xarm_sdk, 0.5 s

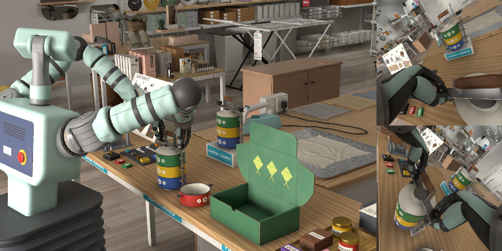R 506 -173 185, -8 19 -98, 92 39 0, 19, tips 12 23 104, 18 56 105, 3 54 105. L 533 -31 184, 9 -19 -98, -91 -42 0, 20, tips 13 -22 104, 18 -54 105, 4 -55 105. Base. Camera -775 -1477 812, 68 67 -29, 69 -72 -4
right.set_servo_cartesian([506.4, -173.2, 184.8, -180.0, -12.0, 113.1])
right.set_gripper_position(202)
right.move_thumb(12.2, 23.3, 104.1)
right.move_index(18.3, 55.7, 105.2)
right.move_middle(3.3, 54.3, 104.8)
left.set_servo_cartesian([532.7, -30.8, 184.2, 180.0, -12.2, -65.1])
left.set_gripper_position(208)
left.move_thumb(12.8, -22.2, 104.4)
left.move_index(18.0, -53.8, 104.7)
left.move_middle(3.6, -55.2, 104.9)
base.move(0.0, 0.0, 0.0)

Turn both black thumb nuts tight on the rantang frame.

right.set_servo_cartesian([505.4, -173.0, 185.1, -179.7, -12.2, 77.0])
right.set_gripper_position(39)
right.move_thumb(14.2, 31.9, 102.3)
right.move_index(17.4, 49.0, 103.4)
right.move_middle(3.3, 51.6, 103.9)
left.set_servo_cartesian([531.8, -30.4, 183.4, 180.0, -11.8, -99.0])
left.set_gripper_position(30)
left.move_thumb(12.0, -33.0, 102.4)
left.move_index(17.0, -47.4, 103.6)
left.move_middle(4.0, -52.2, 103.9)
base.move(0.1, 0.0, 0.0)
